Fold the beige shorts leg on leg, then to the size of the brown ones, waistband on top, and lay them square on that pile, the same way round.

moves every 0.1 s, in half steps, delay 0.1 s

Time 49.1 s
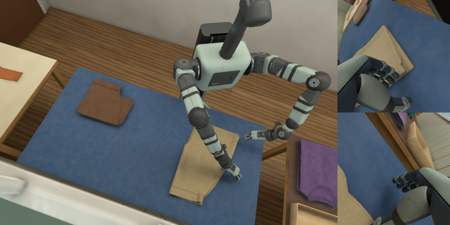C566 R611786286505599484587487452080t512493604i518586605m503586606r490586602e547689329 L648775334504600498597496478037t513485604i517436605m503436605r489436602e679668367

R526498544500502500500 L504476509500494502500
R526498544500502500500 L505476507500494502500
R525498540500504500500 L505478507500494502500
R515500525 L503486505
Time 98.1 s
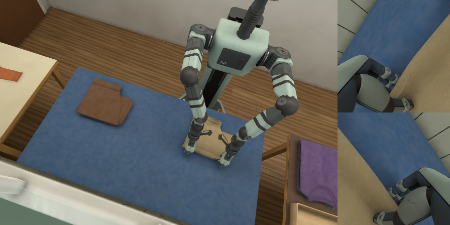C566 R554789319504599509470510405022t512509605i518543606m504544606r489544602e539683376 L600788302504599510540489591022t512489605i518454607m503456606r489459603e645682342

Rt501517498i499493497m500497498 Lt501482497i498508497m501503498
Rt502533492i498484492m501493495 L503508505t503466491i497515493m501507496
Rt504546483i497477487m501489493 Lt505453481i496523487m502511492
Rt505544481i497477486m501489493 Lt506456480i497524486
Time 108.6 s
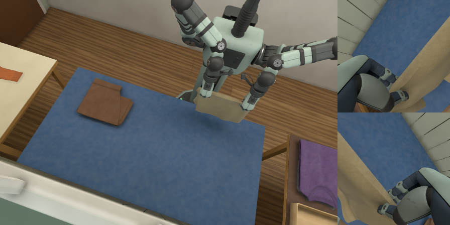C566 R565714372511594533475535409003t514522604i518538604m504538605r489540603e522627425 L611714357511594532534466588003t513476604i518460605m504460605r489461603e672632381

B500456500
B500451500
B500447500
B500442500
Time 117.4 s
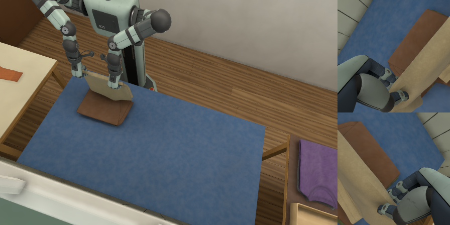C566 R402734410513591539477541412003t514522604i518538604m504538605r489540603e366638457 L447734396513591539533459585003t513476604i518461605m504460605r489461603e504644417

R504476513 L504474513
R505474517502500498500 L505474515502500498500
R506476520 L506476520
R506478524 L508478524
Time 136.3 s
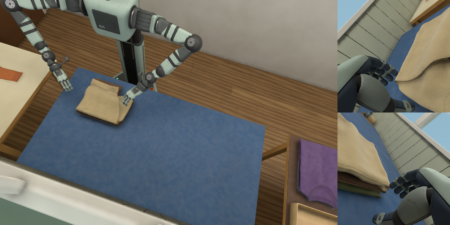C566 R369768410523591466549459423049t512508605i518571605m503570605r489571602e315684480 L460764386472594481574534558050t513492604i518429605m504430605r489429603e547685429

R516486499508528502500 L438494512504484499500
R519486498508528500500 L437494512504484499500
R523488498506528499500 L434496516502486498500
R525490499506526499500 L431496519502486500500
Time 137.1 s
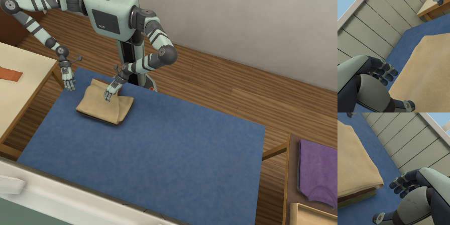C566 R378764409510595470513469406049t512508605i518571605m503570605r489571602e319681471 L432763393478596481560529575050t513492604i518429605m504430605r489429603e514679403

R527494499506520499500 L439500519502488498500e380482477
R526496501506518501500 L444498517502490498500
R524498503506518501500 L448498518502490498500
R520498500504516501500 L457498514502490500500
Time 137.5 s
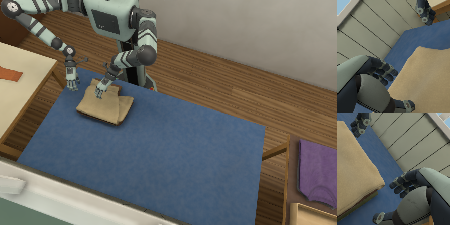C566 R383763408506596473500473404049t512508605i518571605m503570605r489571602e326676461 L419763396480596481555527579050t513492604i518429605m504430605r489429603e490676398

R510496500 L478498508500494500500
hold
hold
hold
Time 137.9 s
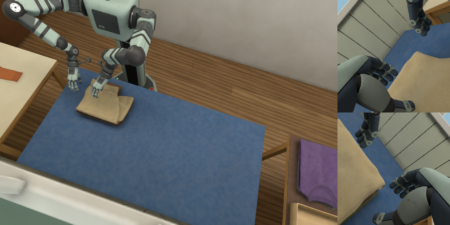C566 R384763408504596474494474404049t512508605i518571605m503570605r489571602e333673454 L415763398481596481552527581050t513492604i518429605m504430605r489429603e477678398

hold
R502500500
R502500498 L503500505
hold
hold
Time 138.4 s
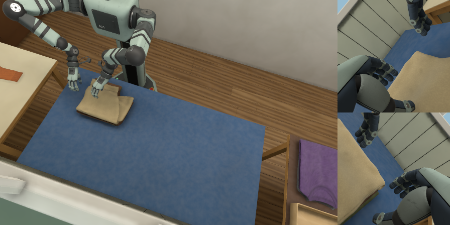C566 R384763408504596474494474404049t512508605i518571605m503570605r489571602e333673454 L415763398481596481552527581050t513492604i518429605m504430605r489429603e477678398

hold
B494503500
B482508500
B468515500
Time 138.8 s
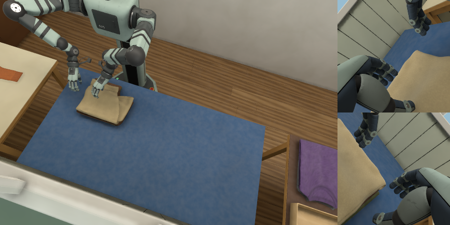C566 R385764408504597474494475403049t512508605i518571605m503570605r489571602e334673455 L416763398481596481552526581050t513492604i518429605m504430605r489429603e478678399

B458519500
R513492509498500502500 B454521500
B458519500
B468515500
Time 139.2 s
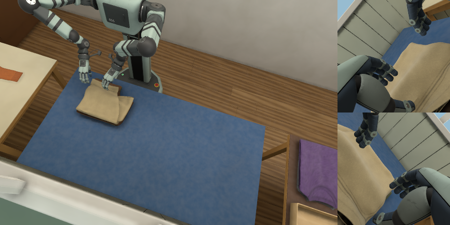C566 R399762424504596473495473404049t512508605i518571605m503570605r489571602e346673467 L430762414480596480552527581050t513492604i518429605m504430605r489429603e490678412

B483508500
R491506492
hold
hold
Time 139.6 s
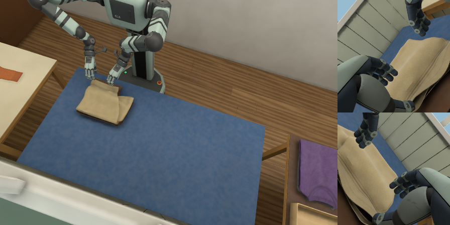C566 R404763428504596474494474404049t512508605i518571605m503570605r489571602e353673475 L435763419481596481552527581050t513492604i518429605m504430605r489429603e497678419

hold
hold
hold
hold
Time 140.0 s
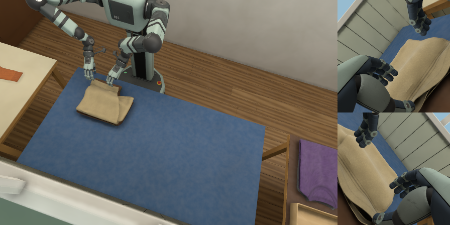C566 R403763428504596473494474404049t512508605i518571605m503570605r489571602e352673474 L434763418481596481552527581050t513492604i518429605m504430605r489429603e496678419

hold
hold
L502498502
R502502502 L501502504
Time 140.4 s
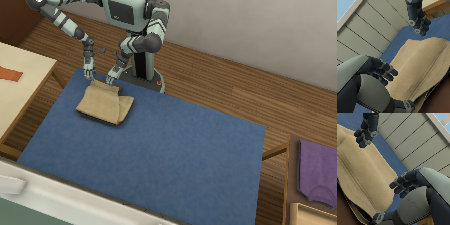C566 R403763428504596474494474404049t512508605i518571605m503570605r489571602e352673474 L434763418481596481552526581050t513492604i518429605m504430605r489429603e496678419

R502514502 L501514504
R502526502498500502500 L502526502498500500500
R502534500 L500534502498500502500
R504538501496500499500 L500538502498500502500
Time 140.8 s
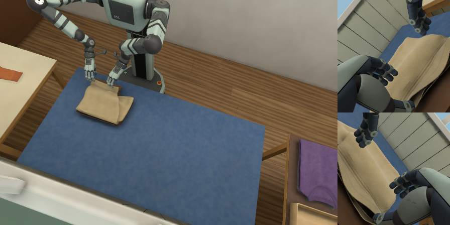C566 R403767428503596473495473404049t512508605i518571605m503570605r489571602e352676474 L434767418481596480552527581050t513492604i518429605m504430605r489429603e496680419

R502540500 L500538502496500501500
R502538502496500501500 L502538502496500501500
R500534500 L500534500
R500528498496500501500e520528480 L500528500498500502500
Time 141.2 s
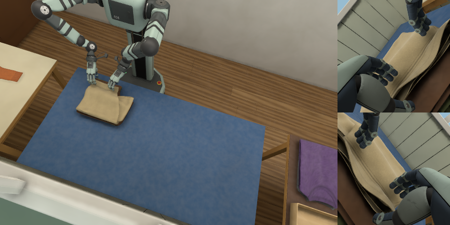C566 R403776428503596471495471405049t512508605i518571605m503570605r489571602e355682469 L434776418480595478552530580050t513492604i518429605m504430605r489429603e493684419

R500524500 L500522500
R500518500496500499500 L500516500498500502500
R502508500 L500508500
hold
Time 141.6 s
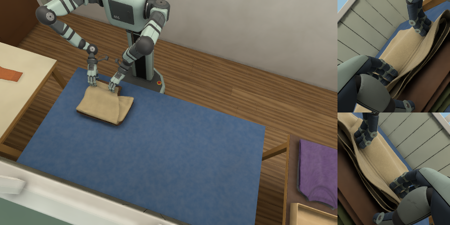C566 R403780427503595468495469405049t513509605i518571605m503570605r489571602e359687465 L434780417479595476551531580050t513491604i518429605m504430605r489429603e487684420

hold
hold
R500504498t501503500i500498500m500498500r500498500 L500504498t500497500i500503500m500502500r500502500
R499504496t501505500i500495500m500495500r500495500 L499504496t500495500i500506500m500505500r500505500
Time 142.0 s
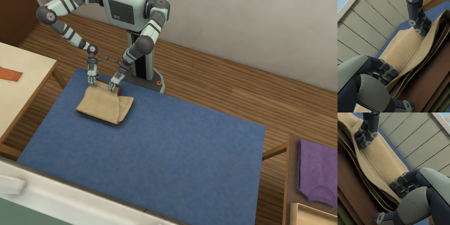C566 R403780427503595468495469405048t512509605i518571605m503570605r489571602e360687465 L434780417479595476551531580050t513491604i518429605m504430605r489429603e486684420

R499504494500502500500 L499506496
R498504491t500505500i500495500m500495500r500495500 L497504493t499495500i500505500m500505500r500505500
R498504491t500504500i500495500m500495500r500495500 L498504491t499496500i500505500m500505500r500505500
R498502491t499504500i500495500m500495500r500495500 L497504493t499496500m500505500r500506500
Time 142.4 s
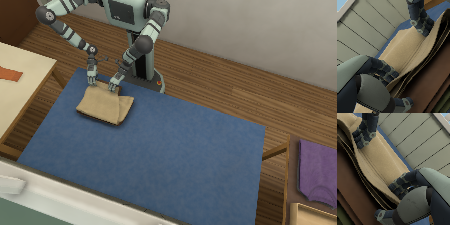C566 R403780426503595469494469405038t513514604i518565605m504565605r489565602e358687466 L433780416479595476551531580039t513487604i518436605m504435605r489434603e485683420

R498502491t499504500i500495500m500495500r500495500 L499504494t499496500i500504500m500505500r500506500
R498502491t499504500i500495500m500495500r500495500 L499502494498500498500i500504500m500505500r500506499
R498502491t499504500i500495500m500495500r500495500 L497502493t499497500m500505500r500506500
R499502494t499504500i500494500m500495500r500495500 L499502494t499497500i500504500m500505500r500506500
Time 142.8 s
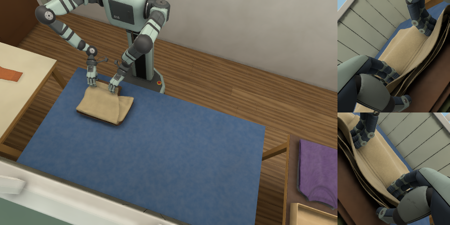C566 R402780424503595469494469405027t513519604i518559605m504559605r489559602e358687466 L433780414480595476552531580029t513482604i518441605m504442605r489442602e485682421

R499502494t499504500i500494500m500495500r500495500 L499502494t499497500i500504500m500504500r500505500
Rt500504500i500494500m500495500r500495500 L499502496t500497500m500504500r500506500
Rt500504500i500494500m500495500r500495500 L500502498t500497500i500504500m500504500r500506500
R500500500t500504500i500494500m500495500r500495500 Lt500497500m500504500r500506500
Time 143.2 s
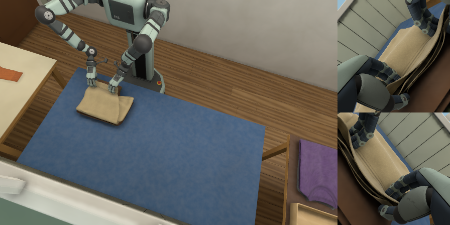C566 R402781423503595469494469405016t513523604i518552606m504553605r489553602e357688467 L432780413480595476552531580021t513479604i518445605m504447605r489448603e484682421

Rt500504500i500494500m500495500r500495500 Lt500497500i500504500m500504500r500506500
Rt500504500i500493500m500495500r500494500 Lt500497500i500504500m500504500r500506499
Rt500505500i500493499m500495500r500494500 Lt500496500i500504500m500504500r500507499
Rt500505500i500491498m500494500r500494500 Li500504500m500505500r500506499
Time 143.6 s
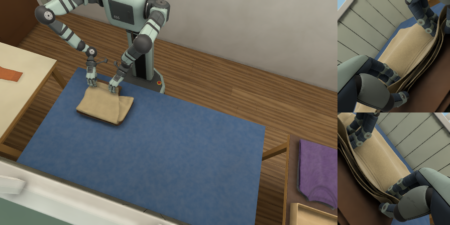C566 R402781423503595468494469405008t513526605i518547607m504548606r489547603e357688467 L432780413480595476552531580013t513476604i518449605m504451605r489454603e484682421

Rt500506500m500494500r500494500 Lt499496500i500504500m500505500r500506500
Rt500504499i499497499m500493499r500494499 Lt499496500i500504500m500505499
Ri499496499 Lt500496500i500505500m500506499
Rt501520493i498488495m500493496 Lt500495500i500505500m500506499
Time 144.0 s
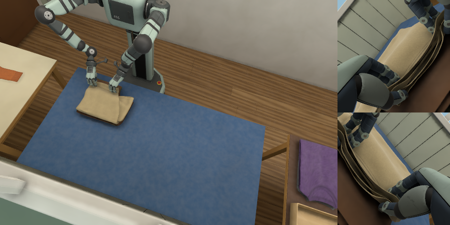C566 R402780423503595468494468405005t513526606i518544606m503544607r489540603e357687467 L432780413480595476552532580007t512473604i518453605m504454606r489460603e484682421

Rt503534484i498480490m501489493 Lt500494500i500506499m500501499
Rt506543474i497473485m501486491 Lt500493500i500507499
Lt501492498i499505498m500504498
Rt506540475 Lt502477490i498514494m500510496
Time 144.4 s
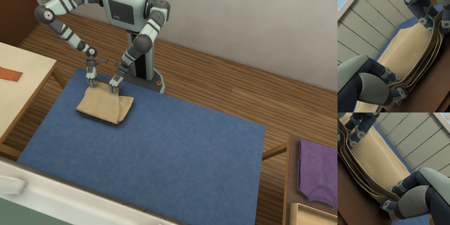C566 R402780423503595468494468405001t513530605i518543606m504543606r489539602e357687467 L432780413480595476552532580004t513471606i518456606m504454606r489461603e484682421

R499504504502500500500 Lt505463479i497522488m501515493
Lt507458474i498524486m501516492
Rt505541475 Lt507458474m502515492
hold
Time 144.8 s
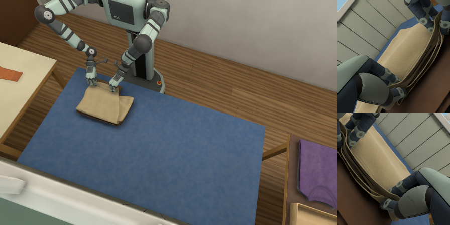C566 R402780423503595468494469405001t513530605i518543606m504543606r489539602e357687467 L432780413480595475551532580000t513470605i518458606m503457606r489461603e484682421

hold
R498492500504500499500 L500492498504500499500
R497480493508500500500 L500478492509500498500
R496470489509500498500 L498468487511500496500e529472498
R494462487509500498500 L496464487511500496500e529470499
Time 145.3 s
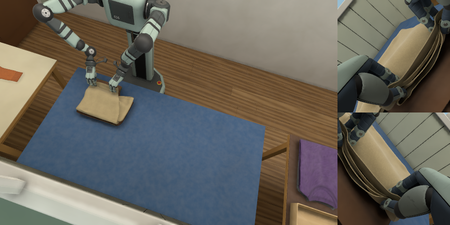C566 R402778422503596471494471404000t513531605i518543606m504543606r489539602e354686469 L432778412480596478552529580000t513469605i518457606m503457606r489461602e486680421

R495458485511500498500 L497460485511500498500e524466503
R493456482513500496500 L495458483511500498500e524462505
R494458478513500496500 L494456478513500496500
R492456476513500496500 L493454474513500494500
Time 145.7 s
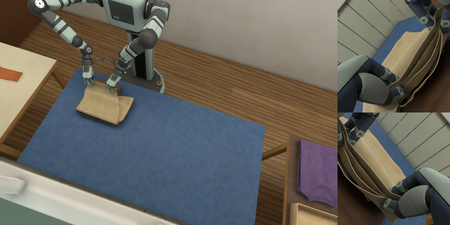C566 R400770419506597479493479402000t513531604i518543606m504543606r489539602e352679473 L431771409483597486552521583000t513469605i518457606m503458606r489461602e492672421

R493456474515498497500 L493456472513500494500
R491454472515498497500 L493456472513500496500
R490454467515500497500 L492454468515500497500
R490454466515500497500 L492456466515500495500
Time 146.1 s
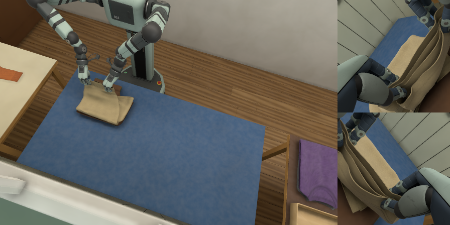C566 R399761413509599489493489401000t513531604i518543606m504543606r489539602e353670475 L429761403486599496553511584000t513469605i518457606m503458606r489461602e496664423

R490456466515500497500 L491456464513500494500
R488458465513500496500 L489458463513500494500
R489460463513500496500 L489460463513500496500
R489462463513500496500 L491462464513500496500
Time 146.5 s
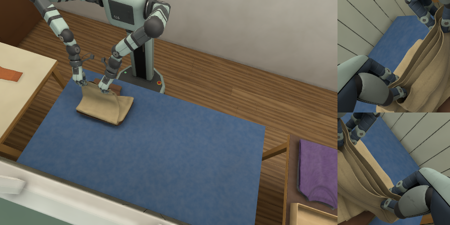C566 R396752406513599499493500400000t513531604i518543606m504543606r489539602e356663475 L427752396490599506553500585000t513470605i518457606m503458606r489461602e497659425

R489464463513500496500 L491466464513500496500
R490466466513500496500 L491468464513500496500
R490470467511500498500 L490470466511500496500
R490472467511500498500 L490472469511500496500
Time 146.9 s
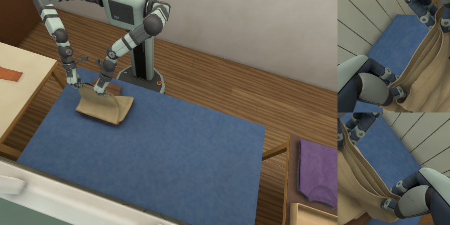C566 R394745398516598509493510401000t513531604i518543606m504543606r489539602e360661473 L424745388492598516553490584000t513470605i518457606m503458606r489461602e496658426

R489476471509500498500 L491476472509500498500
R492480476507500497500 L493480474507500497500
R496488487504500499500 L497488485504500499500
R499494496 Li497525486
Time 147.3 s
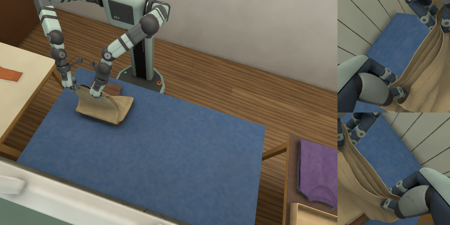C566 R391740391518597515493517402000t513531604i518543606m504543606r489539602e364660470 L422740381495597523552483583000t513470605i518458606m503458606r489461602e491658426

hold
hold
R501498504 Lm501514492
hold
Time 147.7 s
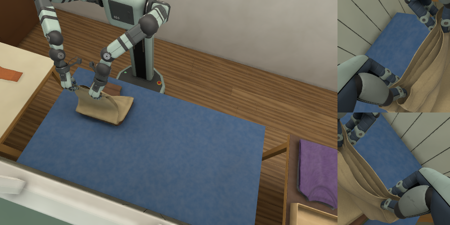C566 R391739391518597516493517402000t513531604i518543606m504543606r489539602e365660469 L422739381495597524552483583000t513470605i518458606m503458606r489461602e491658426

hold
hold
R502496502 L502496502
R502486502 L502486502
R500472502 L502472502
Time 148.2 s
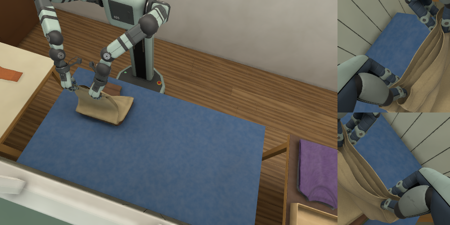C566 R391739391518597516493518402000t513531604i518543606m504543606r489539602e365660470 L422739381495597524552483583000t513470605i518458606m504458606r489461602e491658426

R500462502 L502464502
R501460504e504492503 L502460502
R501456504 L504456503
R501454504 L503454505498500500500
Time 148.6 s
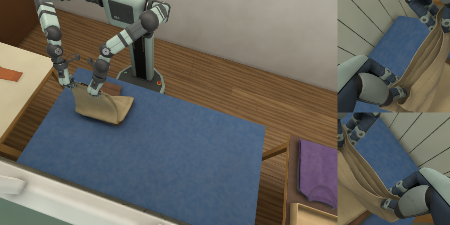C566 R391732391518597516493517402000t513531604i518543606m504543606r489539602e365657471 L422732381494597523552483583000t513470605i518458606m504458606r489461602e492655428

R501452506 L503452505
R503448507498500502500 L503450507
R502446509 L504446509
R502444511 L504444509e504484511
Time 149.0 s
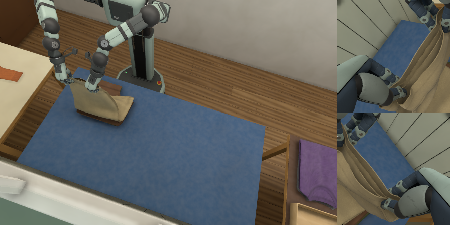C566 R391721391517597515493516402000t513531604i518543606m504543606r489539602e366653474 L422722381494597523552484584000t513470605i518458606m504458606r489461602e493650431

R504444511 L504444511
R504442511 L506444511498500500500
R504444513 L506444513
R505444517 L507444516
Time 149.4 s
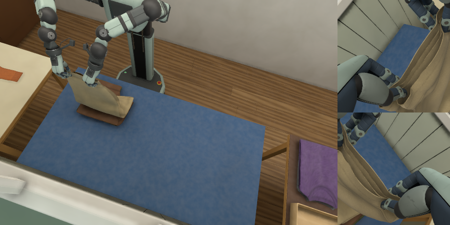C566 R392710393518597515493516402000t513531604i518543606m504543606r489539602e368647477 L423710383494597522552484584000t513470605i518458606m504458606r489461602e494645435

R504444519498498502500 L507444518
R505444517 L507444518
R505448517 L507450518
R506452520 L507452518498500500500
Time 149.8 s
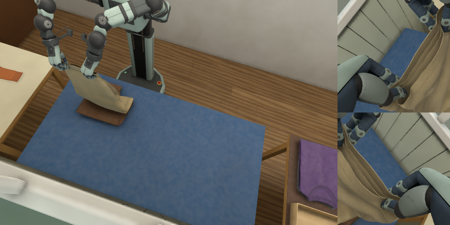C566 R393698396517598514493515401000t513531604i518543606m504543606r489539602e370642481 L424698386494597522552484584000t513470605i518458606m504458606r489461602e495640439

R506454520 L507454518
R506454520 L507456518
R504456519 L507458518
R504460519 L509462518
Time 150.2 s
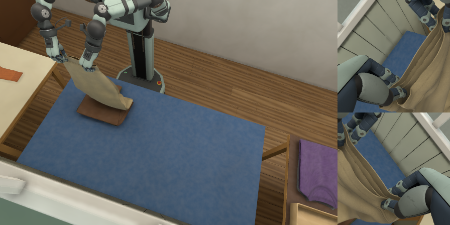C566 R394689400517598514493515401000t513531604i518543606m504543606r489539602e372637485 L425689389494598521552485584000t513470605i518458606m504458606r489461602e496635444

R505466517498500500500 L507464518
R505470515 L507470516
R502482511 L504482511
R501492506
